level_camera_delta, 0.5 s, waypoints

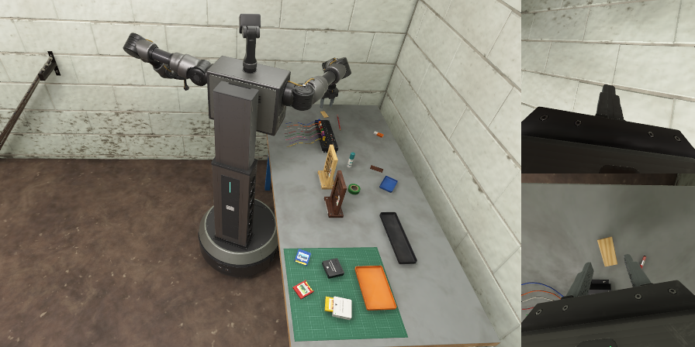R 504 1264 1970, 0 100 0, 96 0 30, 56. L -347 1144 2057, 29 49 82, -94 0 33, 0. Base. Camera 1331, 4 69 72, 100 -6 0

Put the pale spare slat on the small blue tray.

R501559497500501501500 L500500500500500500501 B500500500
